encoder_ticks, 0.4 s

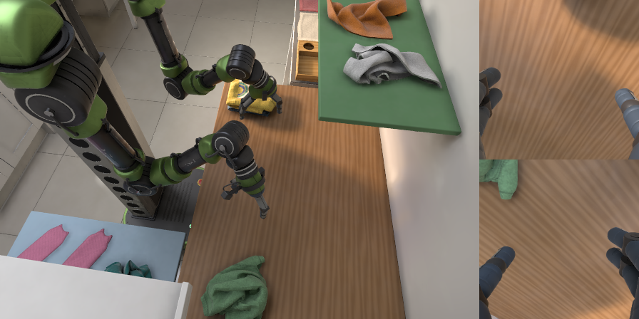R joints -7 2 132 -33 -99 -146, 467 -245 985, 5 -6 -100, -73 68 -8, 97, tips 0 -56 147, 12 57 148, -12 58 148. L joints -25 6 130 -25 -101 -153, 460 93 992, 0 0 -100, 97 25 0, 119, tips 0 69 145, 12 -67 147, -12 -68 146. Torso joints 626. Base. Camera 481 -572 1766, -7 51 -86, 99 14 0
1971,2067,3547,1669,917,387,97,0,-56,147,12,57,148,-12,58,148,1762,2111,3525,1766,897,310,119,0,69,145,12,-67,147,-12,-68,146,626,0,0,2048

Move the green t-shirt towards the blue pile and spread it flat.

2066,2069,3518,1623,939,439,91,0,-50,147,12,53,148,-12,53,148,1762,2111,3525,1766,897,310,119,0,68,146,12,-67,147,-12,-68,146,626,0,0,2048
